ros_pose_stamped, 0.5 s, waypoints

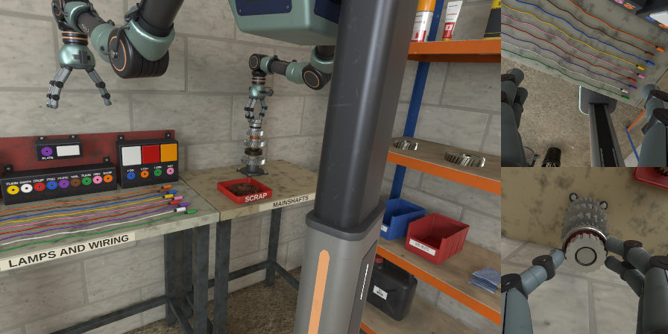R 502 -508 252, 0 0 -100, 6 100 0, 45, tips 0 -32 145, 12 31 146, -12 31 147. L 607 186 340, 0 0 -100, 0 -100 0, 126, tips 0 75 145, 12 -74 147, -12 -74 147. Base. Camera -284 598 449, 56 -77 -30, -80 -60 6
right_pose: {position: {x: 0.5019, y: -0.5083, z: 0.2524}, orientation: {x: -0.030, y: -1.000, z: 0.001, w: 0.001}}
right_gripper: {position: 0.0454}
right_thumb: {thumb_x: 0.0000, thumb_y: -0.0317, thumb_z: 0.1450}
right_index: {index_x: 0.0115, index_y: 0.0307, index_z: 0.1463}
right_middle: {middle_x: -0.0115, middle_y: 0.0308, middle_z: 0.1466}
left_pose: {position: {x: 0.6069, y: 0.1858, z: 0.3397}, orientation: {x: -1.000, y: 0.000, z: 0.001, w: 0.000}}
left_gripper: {position: 0.1261}
left_thumb: {thumb_x: 0.0000, thumb_y: 0.0751, thumb_z: 0.1454}
left_index: {index_x: 0.0115, index_y: -0.0741, index_z: 0.1465}
left_middle: {middle_x: -0.0115, middle_y: -0.0741, middle_z: 0.1465}
base: {forward: 0.0000, left: 0.0000, turn_left: 0.000}

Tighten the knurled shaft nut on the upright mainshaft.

right_pose: {position: {x: 0.5026, y: -0.5077, z: 0.2521}, orientation: {x: 0.497, y: -0.868, z: -0.001, w: 0.001}}
right_gripper: {position: 0.0370}
right_thumb: {thumb_x: 0.0000, thumb_y: -0.0282, thumb_z: 0.1450}
right_index: {index_x: 0.0115, index_y: 0.0267, index_z: 0.1463}
right_middle: {middle_x: -0.0115, middle_y: 0.0263, middle_z: 0.1466}
left_pose: {position: {x: 0.6068, y: 0.1859, z: 0.3398}, orientation: {x: -1.000, y: 0.000, z: 0.001, w: 0.000}}
